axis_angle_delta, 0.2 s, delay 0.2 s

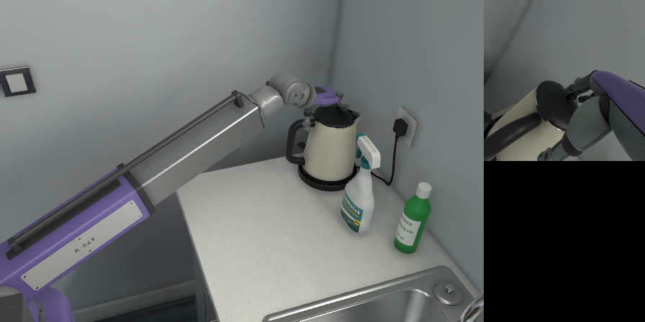R 350 -860 232, 10 -28 -95, 34 -89 30, 93, tips 15 -10 122, 21 104 119, 3 111 121, -13 106 120, -29 102 98. Camera -654 -288 1005, 73 -25 -64, -31 -95 1

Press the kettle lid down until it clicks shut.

position: 0.4 0.0 -0.1; rotation: 0.99 0.12 0.00 1.2; gripper: 8.6; thumb: 0.0 0.0 0.0; index: 0.0 0.0 0.0; middle: 0.1 -1.3 0.3; ring: 0.0 0.0 0.0; little: 0.0 0.0 0.0
